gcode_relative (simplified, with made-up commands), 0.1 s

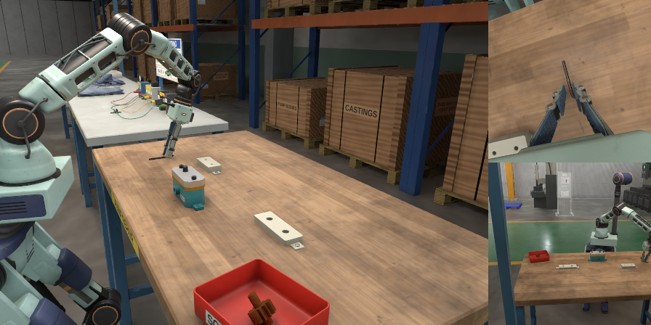R 385 380 24, -33 -9 -94, -23 97 -1, 20. Base. Camera 373 -1008 431, 20 93 -31, 98 -21 0

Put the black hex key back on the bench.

G91 G1 X-0.7 Y0.0 Z10.0 A0.0 B-0.4 C-2.3 S20.0
